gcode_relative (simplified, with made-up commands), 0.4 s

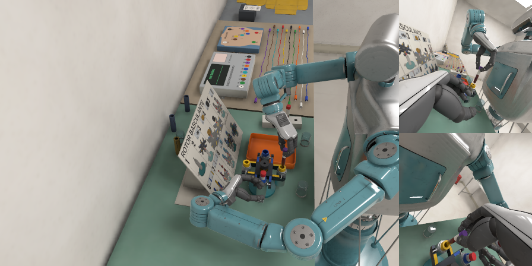R 337 110 212, -6 4 -100, -61 79 6, 7, tips 15 35 124, 24 56 125, 6 58 125. L 398 246 150, -87 -25 -42, -24 97 -9, 26, tips 14 -27 124, 24 -67 126, 6 -68 126. Base. Camera 376 916 1020, 22 -70 -68, -97 -25 -6

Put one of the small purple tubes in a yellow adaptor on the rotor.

T1 G91 G1 X-0.4 Y-0.1 Z-15.0 A0.0 B0.0 C0.0 S0.0
T2 G91 G1 X0.0 Y0.0 Z0.0 A0.0 B0.0 C0.0 S26.0
